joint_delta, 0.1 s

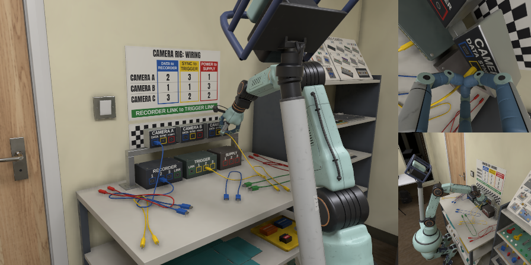R joints 20 6 87 22 41 31, 594 -152 1023, 60 -2 -80, 37 -88 30, 2, tips 0 -9 133, 6 3 129, -8 6 133. Torso joints 91. Base. Camera -403 773 1296, 77 -61 -20, -62 -79 0

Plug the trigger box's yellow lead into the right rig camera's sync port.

R496515481494502508498t500508495i496498497m510493492 B500500500
